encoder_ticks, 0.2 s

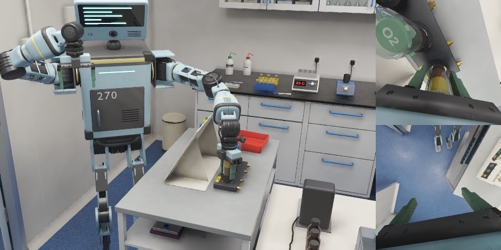R joints 122 38 -73 101 -66 115 -110, 388 -187 432, 0 0 -100, 0 100 0, 110. L joints 100 34 -117 50 -72 69 114, 593 387 64, 0 0 -100, 98 21 0, 55. Torso joints 505. Base. Camera 1934 -202 840, -89 27 -36, 29 96 1
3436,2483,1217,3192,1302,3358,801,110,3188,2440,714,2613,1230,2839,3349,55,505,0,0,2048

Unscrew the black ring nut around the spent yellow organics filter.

3436,2483,1217,3191,1302,3358,800,110,3190,2437,708,2610,1237,2837,3506,46,505,0,0,2048
